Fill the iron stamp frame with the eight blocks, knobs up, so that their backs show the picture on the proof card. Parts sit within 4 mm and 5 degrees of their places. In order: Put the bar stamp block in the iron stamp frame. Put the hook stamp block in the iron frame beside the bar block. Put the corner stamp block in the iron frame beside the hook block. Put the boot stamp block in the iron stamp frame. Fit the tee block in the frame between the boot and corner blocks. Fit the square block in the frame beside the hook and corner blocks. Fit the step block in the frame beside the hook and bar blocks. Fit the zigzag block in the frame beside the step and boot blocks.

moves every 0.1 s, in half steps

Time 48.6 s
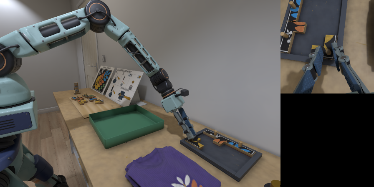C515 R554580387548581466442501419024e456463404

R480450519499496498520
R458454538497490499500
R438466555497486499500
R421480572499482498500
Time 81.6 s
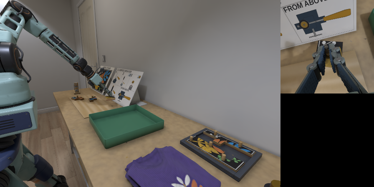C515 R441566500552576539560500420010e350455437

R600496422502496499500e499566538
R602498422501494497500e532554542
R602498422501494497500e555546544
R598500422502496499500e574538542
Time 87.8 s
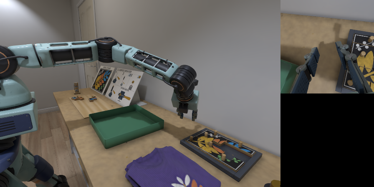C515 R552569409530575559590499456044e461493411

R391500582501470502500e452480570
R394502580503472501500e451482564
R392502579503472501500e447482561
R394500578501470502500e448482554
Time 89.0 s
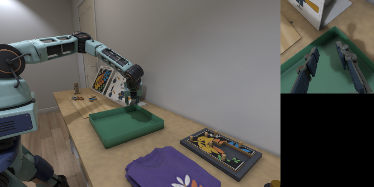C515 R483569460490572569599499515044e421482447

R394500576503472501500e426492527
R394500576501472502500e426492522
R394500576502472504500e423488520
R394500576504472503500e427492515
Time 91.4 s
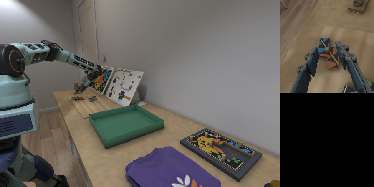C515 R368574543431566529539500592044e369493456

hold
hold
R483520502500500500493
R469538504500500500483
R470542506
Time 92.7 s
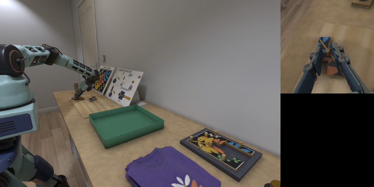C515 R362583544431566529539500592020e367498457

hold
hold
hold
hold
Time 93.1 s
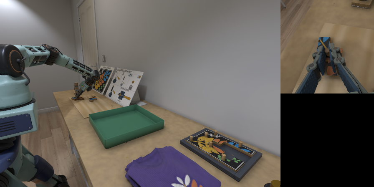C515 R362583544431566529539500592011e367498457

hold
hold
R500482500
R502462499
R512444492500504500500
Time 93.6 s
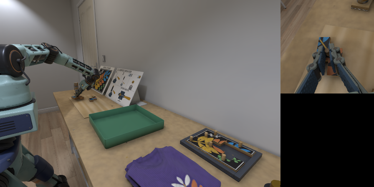C515 R362580544431566530539500592011e367496456

R528440480500512500500e476444487
R551448462500522500500e469438482
R573460445500532500500e472432478
R595474430498540501500e478436477
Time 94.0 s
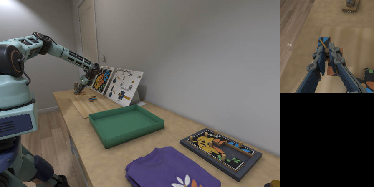C515 R370569538435566539551499586011e361482453

R605486423498544501500e489446481
R610496420498546501500e497456484
R608500421497546499500e503466488
R609502423497546499500e507472492
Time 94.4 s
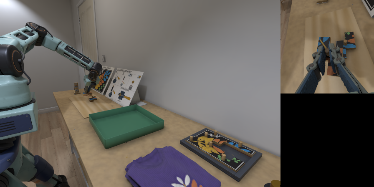C515 R393566522452565558577500564011e359472449

R609502423497548499500e513478496
R609504423498548501500e517484498
R611502422500548500500e524486499
R611500422499548498500e530490501
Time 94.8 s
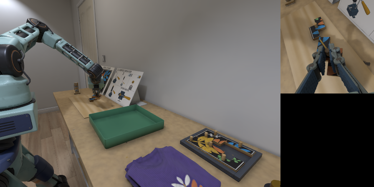C515 R416566505475566571595500533011e364468448

R608502421497548499500e530492503
R610502420498548501500e534496506
R609502423500548500500e537500507
R609500423499548498500e538500506
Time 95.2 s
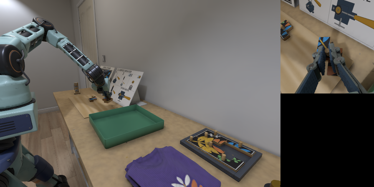C515 R443566485505566575600500493011e372467449

R608500421499548498500e538502506
R607500419498548501500e540504505
R609502418498548501500e543508506
R610500420499548498500e544506503
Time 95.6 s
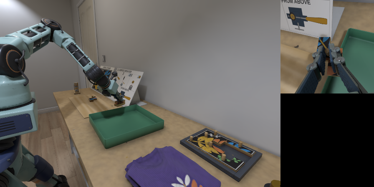C515 R467566468531566568591500458011e382468451

R607500422499548498500e543504501
R608500421499550498500e542502500
R612500419499550498500e545506501
R608500421498548501500e544508499
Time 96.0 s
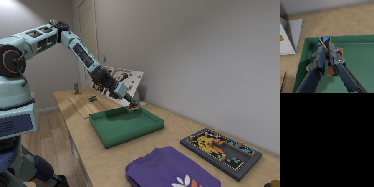C515 R491567450554566553570500429011e392469451

R609498418498550501500e547508497
R606498420499548498500
R607500419499548498500
R607502419499550498500e556508488
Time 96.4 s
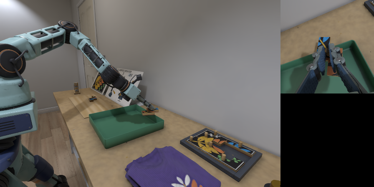C515 R515567432569566530540500409011e405470449

R605500423499548498500e558506483
R606498422497548499500e565504478
R610498420498548501500
R608500421500548500500
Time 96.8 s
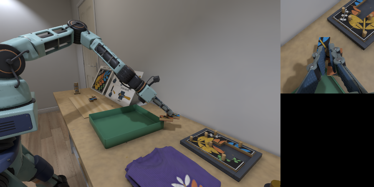C515 R535567417575566507510499400011e420470443

R605500423499548498500
R606498422499548498500
R606498424500546500500
R612498424499546498500
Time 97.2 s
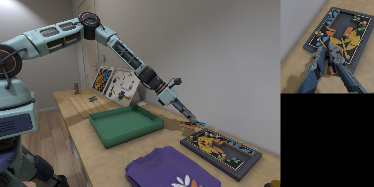C515 R561568396571566476469499405011e443466424

R608502425499544498500
R593512435502540499500
R576522445502532499500
R551530467499520498500
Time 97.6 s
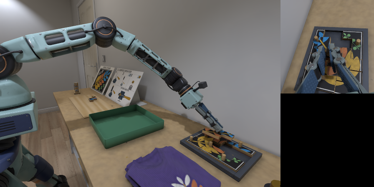C515 R580570381560567456441499419010e462479403

R531532481499512498500
R514532493
R506528499
R501518502
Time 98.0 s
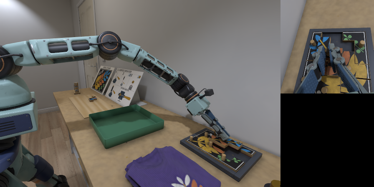C515 R584576378557566452436499423010e466491400

R501506502
hold
hold
hold
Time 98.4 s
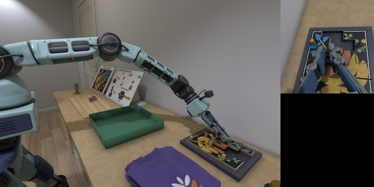C515 R585578378558566452437499422011e466491400

R504500498500502500500
R507500497499504498500
R507504497
R504508498
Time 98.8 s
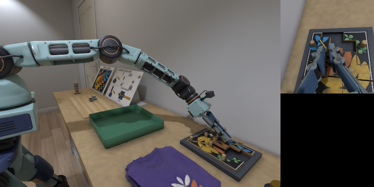C515 R586578378557566451435499424011e467494399

R502512499
R500512500
R500510500
R498512501
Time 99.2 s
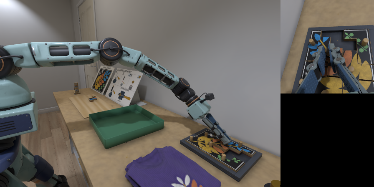C515 R586581378558565451435499424011e467496399

R499512503
R499510503
R499506503
R498504501
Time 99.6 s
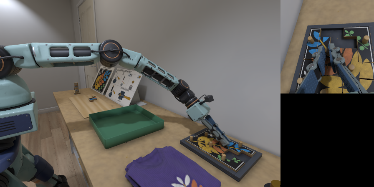C515 R586583378557566451435499424011e467498399

R500504500
hold
hold
R500502500500500500513
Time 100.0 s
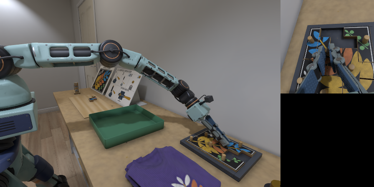C515 R586583378558565451436499424011e467498399

hold
hold
hold
R500494500
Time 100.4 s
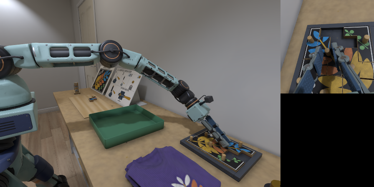C515 R586583378558565451436499424024e467498399

R500482500
R497468504
R487456511
R473450522501496502520
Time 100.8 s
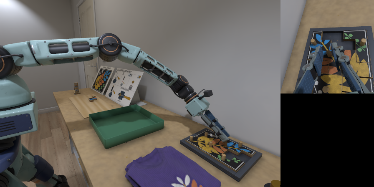C515 R585577379558565451436500423024e466492401

R447456541501494502500
R424468559501492502500
R408478576502490504500
R402486581502488504500
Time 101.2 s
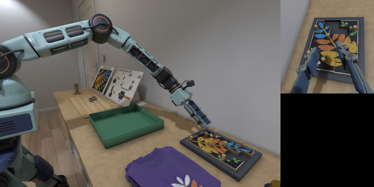C515 R567569394561567457442500418044e456473411

R399494580502488504500
R398500583502488504500
R398500583500488504500e420462559
R398502583500488504500
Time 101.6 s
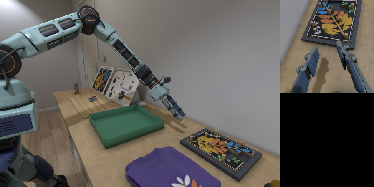C515 R545569412563569464451500413044e439461425

R400500582501488502500
R400502582502488504500
R402500581500488504500
R402502581500488504500
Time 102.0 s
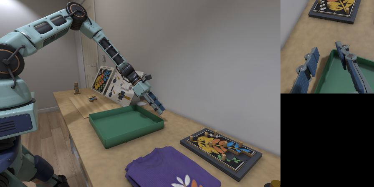C515 R523569430565570472460500408044e421455434

R399502585500488504500
R398502583499488503500
R399502585501488502500
R400500582502488504500e434486510
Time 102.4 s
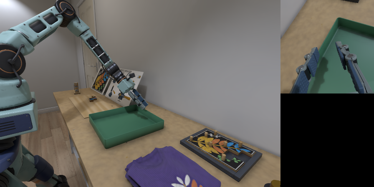C515 R501569448567571478469500405044e406451438

R402500581500488504500
R400502582500488504500
R401500584502488504500
R399500585502486504500
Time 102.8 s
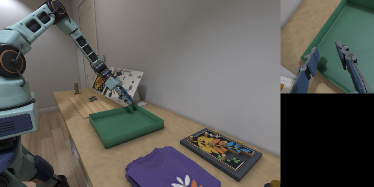C515 R479569466566573485478500402044e393449439

R402500581499486503500
R399502585499486503500
R401502584500488504500e459506507
R401500584500488504500
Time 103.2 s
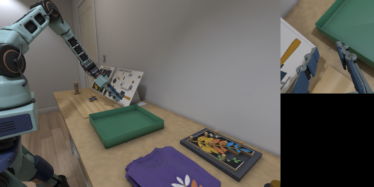C515 R460569482566575491486500401044e384449440

R401500584502486504500
R403502580502486504500
R400500582501486502500
R397500586499486503500
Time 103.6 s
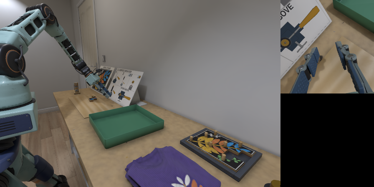C515 R438569500565576498497500400044e377452442

R397502586500486504500
R399502585502486504500e467536518
R402500583502488504500e465542519
R397500586502486504500
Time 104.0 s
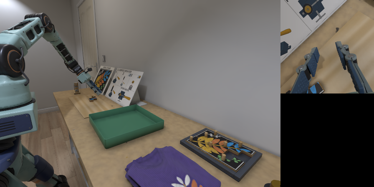C515 R413569521563578504507500400044e370461446

R401504584499486503500
R402508581499486503500
R418514569501488502500
R434518556504490503500
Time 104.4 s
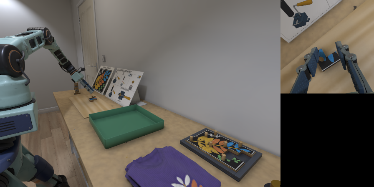C515 R395570535561579509515499401044e365475451

R455518540503492501500
R474516524
R487508511501498502500e505516506
hold
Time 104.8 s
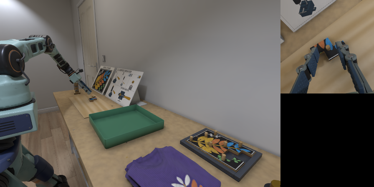C515 R388574541560579511519500402044e363484454

hold
hold
R512518503500500500493
R523536502500500500483
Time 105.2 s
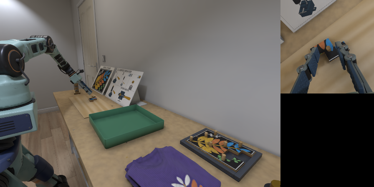C515 R390576541560580511518500402038e364485454

R524540504
R517532503
R510524502
R504516500
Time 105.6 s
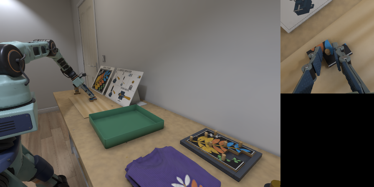C515 R393582542560580511519500402027e366489455

R501506502
hold
hold
R500500500500500500473
hold
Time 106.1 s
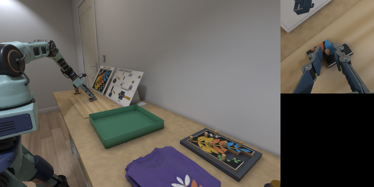C515 R393583542560579511519500402027e366490455

hold
hold
hold
hold
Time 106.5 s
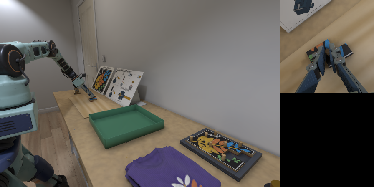C515 R393583542560579511519500402011e366490455

hold
hold
R500484500
R500464500
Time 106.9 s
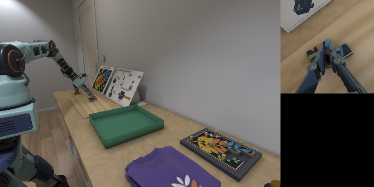C515 R393582542560579511519500402010e366489455

R500434500
R501412497
R499404498
R499416498e498448487
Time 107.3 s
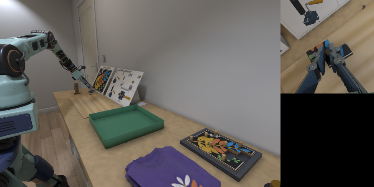C515 R393567542560579512519500402010e367477453

R500440500499500498500e497466493
R498462501
R502486499
hold
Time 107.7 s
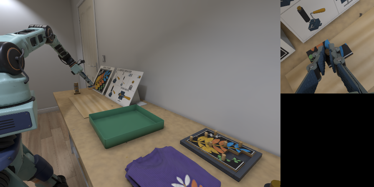C515 R393555542560579512519500402010e367472452

hold
hold
B500499500
B500497500
B500494500
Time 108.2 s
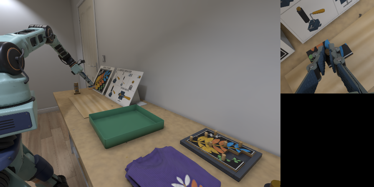C515 R394555541560579511519500402010e367472451

B500491500
B500487500
B500484500
B500482500
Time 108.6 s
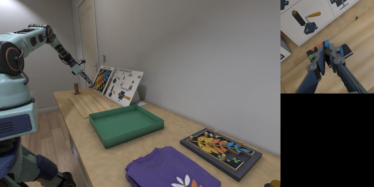C515 R397555537560579512519500402010e370472447

B500479500
B500476500
B500474500
B500471500
